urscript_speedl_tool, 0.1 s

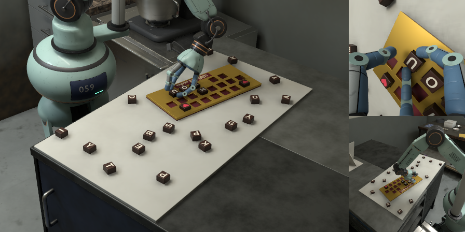R 26 999 1620, -52 77 -38, 60 64 47, 37, tips 0 -28 146, 23 12 146, -23 12 146. Base. Camera 1962, 2 56 83, 100 -3 0

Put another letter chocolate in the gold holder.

speedl(in_tool([-0.005, -0.018, -0.032, 0.00, 0.00, 0.00]), a=5)
rq_move(177)
set_thumb([0.000, 0.000, 0.000])
set_index([0.012, 0.015, 0.005])
set_middle([0.000, 0.000, 0.000])
set_base([0.000, 0.000, 0.00])
